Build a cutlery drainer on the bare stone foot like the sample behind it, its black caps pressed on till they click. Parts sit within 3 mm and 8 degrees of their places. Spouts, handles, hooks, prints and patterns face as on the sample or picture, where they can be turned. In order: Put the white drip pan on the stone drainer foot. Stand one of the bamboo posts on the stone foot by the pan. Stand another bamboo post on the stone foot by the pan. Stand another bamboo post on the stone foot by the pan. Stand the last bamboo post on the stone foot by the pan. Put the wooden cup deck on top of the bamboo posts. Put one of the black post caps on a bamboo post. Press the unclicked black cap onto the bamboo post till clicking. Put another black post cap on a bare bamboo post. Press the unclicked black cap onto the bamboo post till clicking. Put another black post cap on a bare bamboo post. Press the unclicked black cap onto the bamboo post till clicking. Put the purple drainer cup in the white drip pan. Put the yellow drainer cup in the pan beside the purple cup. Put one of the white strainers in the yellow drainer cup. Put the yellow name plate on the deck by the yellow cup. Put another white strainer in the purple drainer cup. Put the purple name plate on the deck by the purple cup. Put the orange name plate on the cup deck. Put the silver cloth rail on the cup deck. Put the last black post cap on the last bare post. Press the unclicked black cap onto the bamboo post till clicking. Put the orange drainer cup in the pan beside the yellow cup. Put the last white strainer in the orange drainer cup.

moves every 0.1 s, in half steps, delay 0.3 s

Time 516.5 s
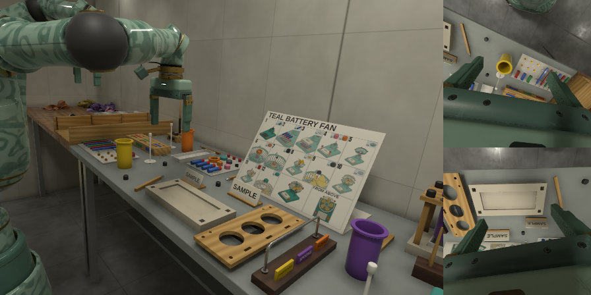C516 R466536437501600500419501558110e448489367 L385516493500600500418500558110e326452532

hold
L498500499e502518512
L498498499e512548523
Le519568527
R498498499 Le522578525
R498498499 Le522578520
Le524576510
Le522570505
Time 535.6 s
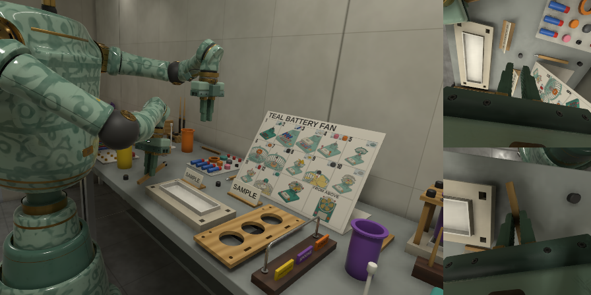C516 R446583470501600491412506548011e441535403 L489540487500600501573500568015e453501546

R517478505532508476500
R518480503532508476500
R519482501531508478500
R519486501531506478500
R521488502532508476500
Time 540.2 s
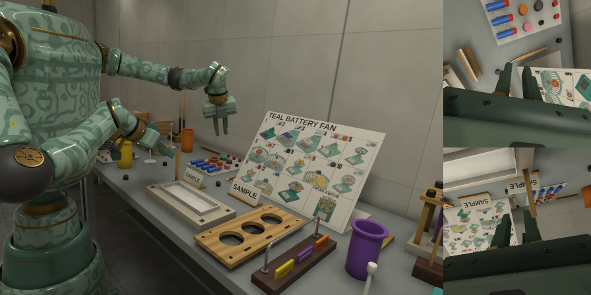C516 R465556446552566554427502568023e424533346 L506557497518591537597477508019e455511536

R516474400479494519500 L529540514519530495500
R512484414478492521500 L527540514519530495500
R508494445481494518500 L525540513522532494500e486534496
R504500476487496510500 L523538512520532493500e487530499
R500502494493498506500 L520536509519530495500e490522502
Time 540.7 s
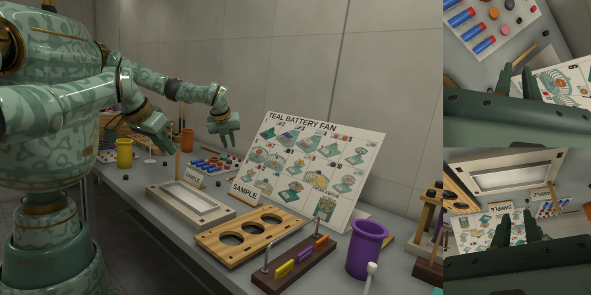C516 R469549422539580545423501564023e419512331 L513566501531583545595476479019e453520534

R498500499 L518536508519530495500
L518536508521530496500
L517534507519530495500
L513532505519530495500
L511530505517526496500
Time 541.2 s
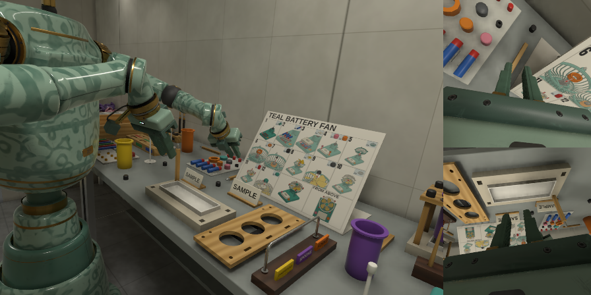C516 R469549417531586540421500562023e420510331 L519578504549572549582481446019e451526534

L507522503512520497500
L504514500507514499500
L500506500
hold
L498500499500500500500
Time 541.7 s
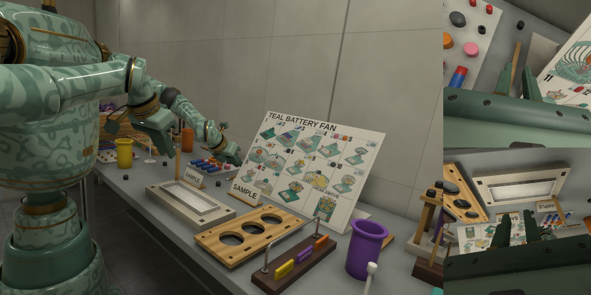C516 R469549417531586540421500562023e420510331 L522584505561564547569487429019e449527535

hold
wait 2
L500508500
L500518500
L497530501
L498538499
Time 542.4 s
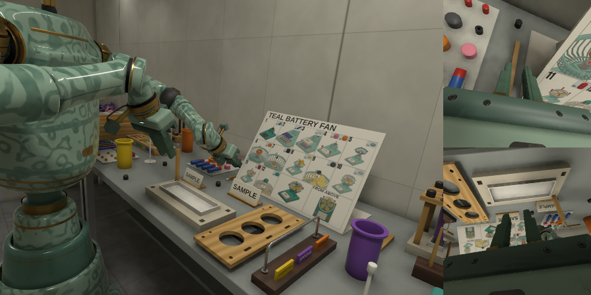C516 R469549417531586540421500562023e420510331 L522585505561564546568487428019e449527535

L498534499
L498524499
L498512499
hold
hold
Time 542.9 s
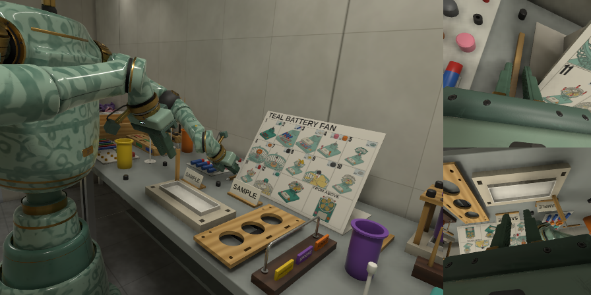C516 R469549417531586540421500562023e420510331 L522593505561564547568487428019e448531532

L500498500501500498481
hold
L499498502500500500500
hold
hold
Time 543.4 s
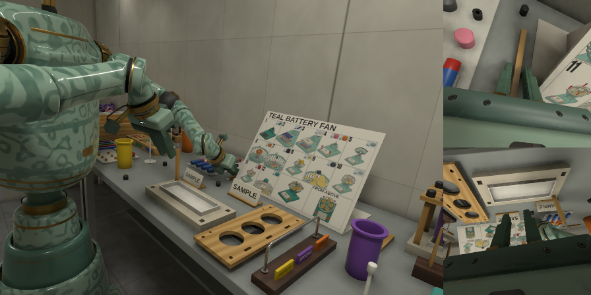C516 R469549417531586540421500562023e420510331 L522594505562563547568487428011e448531532

hold
L498484499
L498466499498498499500
L498442499488492502500e509474521
L498422499477486503500e510464528
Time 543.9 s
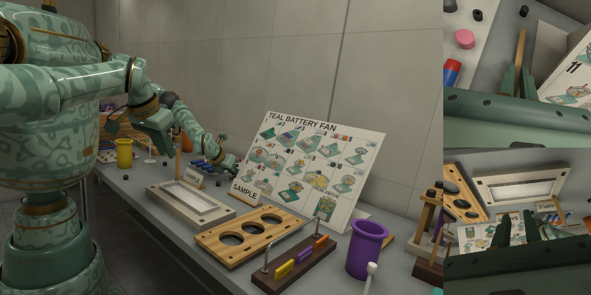C516 R469549417531586540421500562023e420510331 L522592505562563547568487428011e448531533

L498408499472480504500
L497404497470478505500
L496406490468478504500
L495412485466478503500
L494420478468478504500
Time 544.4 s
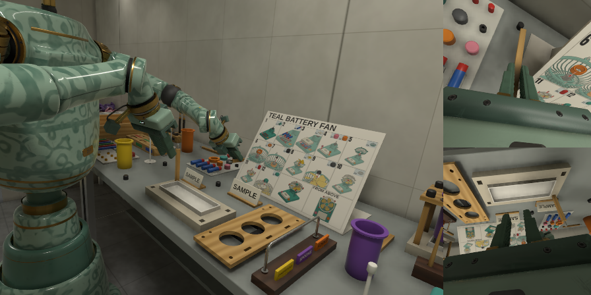C516 R469549417531586540421500562023e420510331 L521573504554573541577476441011e450522539

L493428471468478504500
L491434459468478504500
L490442452468480504500
L489450443468480504500
L489458439469478502500
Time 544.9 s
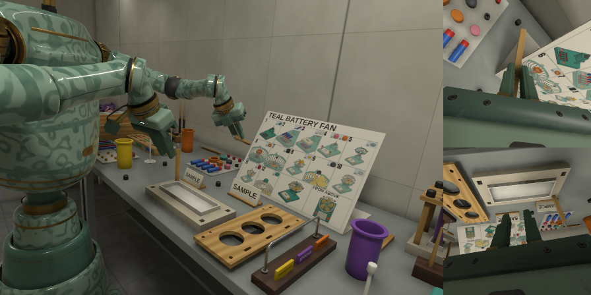C516 R469549417531586540421500562023e420510331 L520551496544586526588464469011e453515540

L488466430469478502500
L488472421468478504500
L485480411466480503500
L484486404466480503500
L482494399466480503500
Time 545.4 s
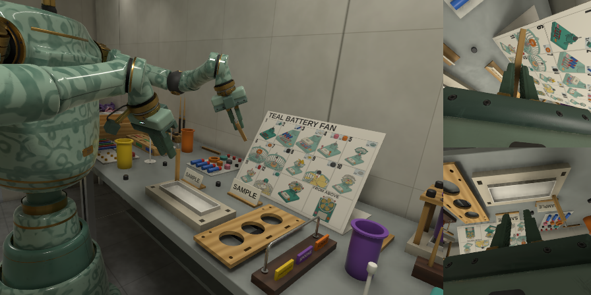C516 R469549417531586540421500562023e420510331 L517543480539592510592461496011e457510532

L482500393468480504500
L483508395469480502500
L486512401467478501500
L486520409467478501500
L487528418466480503500
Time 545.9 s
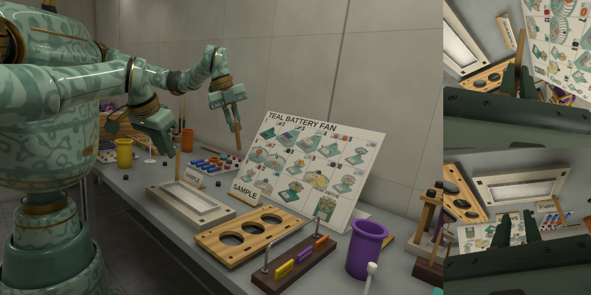C516 R469549417531586540421500562023e420510331 L513542450536592488591468527011e459511518

L488536430466480503500
L493542440467480501500
L494550452467480501500
L495558461469480502500
L496562472469480502500
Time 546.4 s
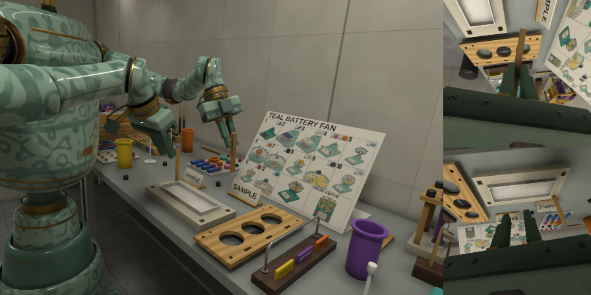C516 R469549417531586540421500562023e420510331 L510550432538588470585481550011e456520509

L498562484471482501500
L500552494478486501500
L501536498487490501500
L499518502494496500500
hold
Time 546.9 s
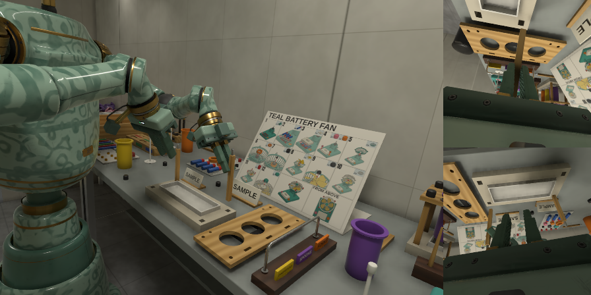C516 R469549417531586540421500562023e420510331 L509565425542579455575498566011e449533510

L499500502500500500500
hold
hold
L498502499500502500500
L499508497500504500500
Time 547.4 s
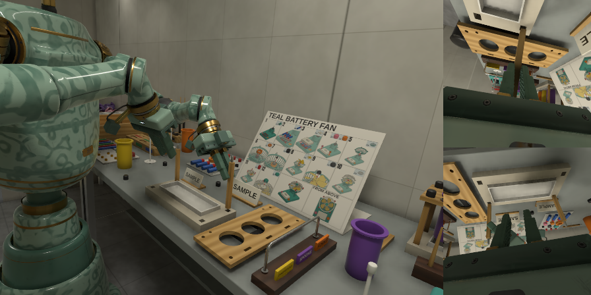C516 R469549417531586540421500562023e420510331 L509568425543578454574500568011e448535511

L500514500
L500514500
L500512500
L498512499
hold
hold
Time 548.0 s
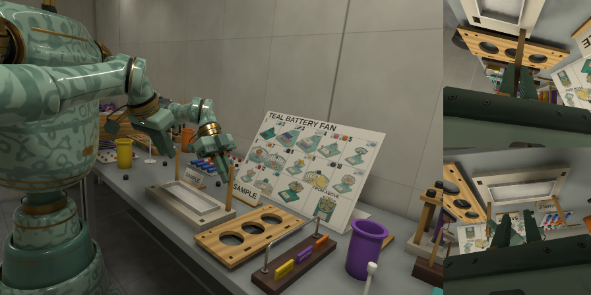C516 R469549417532586540421500562023e420510331 L509570425542577453575500566011e447536510

hold
L499516502
L499524502
L499532502
L500530500503500503500
L500524500
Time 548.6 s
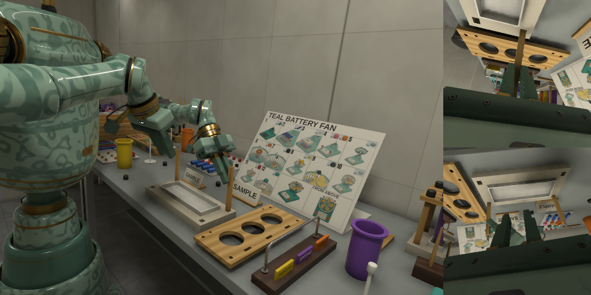C516 R469549417532586540421500562023e420510331 L509572425543577452575500566011e447537511

hold
hold
R501488498 L499504502502500501500
R501474492 L500500500500500500512
R498460469
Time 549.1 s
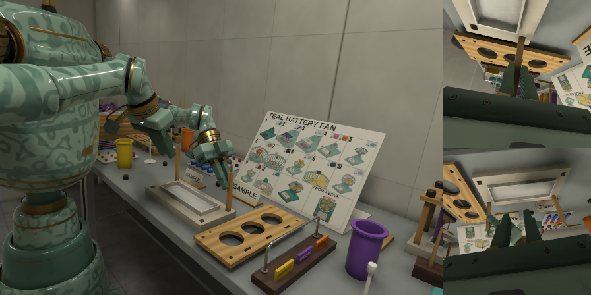C516 R469549417532586540421500562023e420510331 L509574425542577453575500566011e446538510

R495452444 L497496501
R494456422 L491484507
R496466407 L487474516
R498476408 L483468530500496504500
R496484416 L480464542498490510500
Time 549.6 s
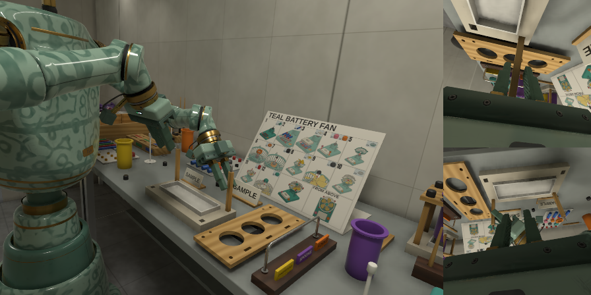C516 R469540408532586540421500562023e412503324 L509574425542577453575500566023e446538511

R496496442 L485464557493482517500
R498504462 L489470571493476523500
R500506485 L495476574491474527500
R500502496 L498478573490472528500
L498480566490472528500
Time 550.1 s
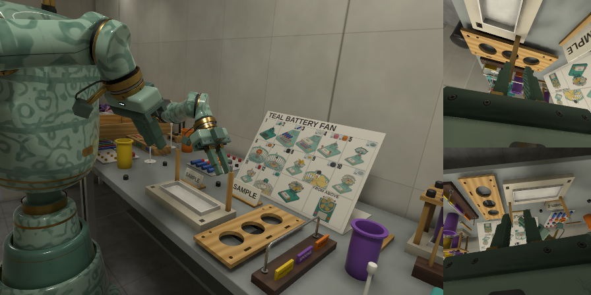C516 R468536388532586540421500562023e397498318 L505565436540579454568508573023e446537522

L500482563491472527497
L501486559491472527500
L503490555491472527500
L507492551493472527500
L507494546493472527500
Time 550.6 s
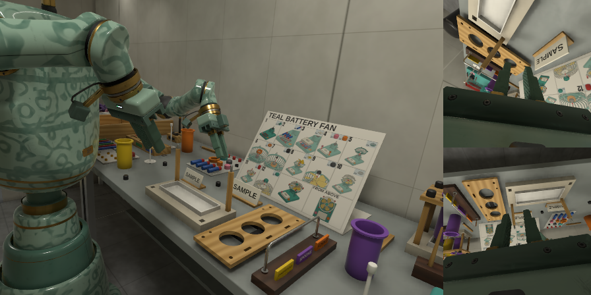C516 R468537387531586540421500562023e396498318 L505560453532584457543528586020e446534533

L506498542491472527500
L507500540491472527500
L504500541492472525500
L504500543492472525500
L501500548491470522500
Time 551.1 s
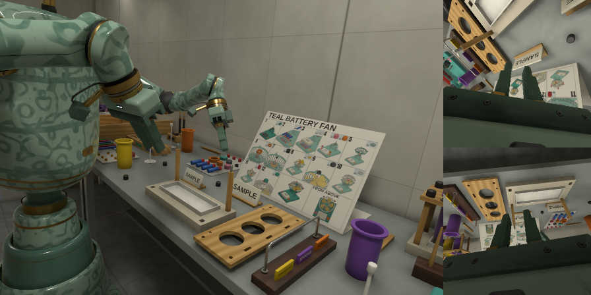C516 R468537387531586539421500562023e396498318 L507559467521588457508542590020e446531539

L501498555490470519500
L498498562488468519500
L495498568488468519500
L493500573490468519500
L493500579490468519500
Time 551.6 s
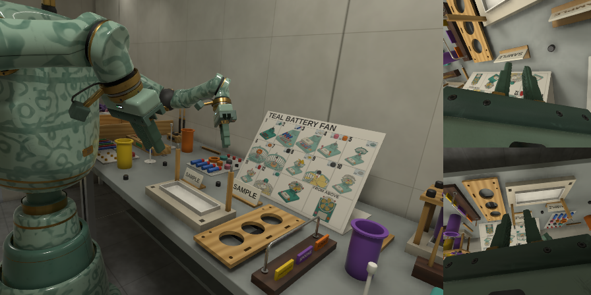C516 R468537387531586540421500562023e396498318 L507559481516587454474549583020e443529548

L490500585490468519500
L489498589490468519500
L485500591490468518500
L484498595489468517500
L482498594488468519500
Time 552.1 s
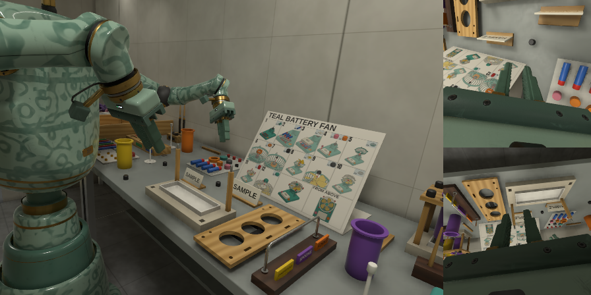C516 R468537387531586540421500562023e396498318 L505559499515586451445549568020e434526562

L484498589490468519500
L484500584490468519500
L485498581490468519500
L486498574490468519500
L486498570490468519500
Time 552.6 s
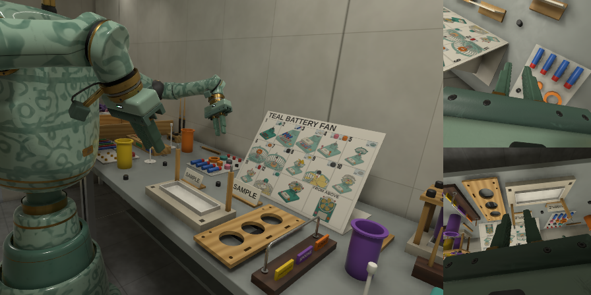C516 R468537387531586540421500562023e396498318 L501558526517583447419542540020e423521574

L486500564490468519500
L486500559488468519500
L486498559487468514500
L486498564486466512500
L486500559487466510500
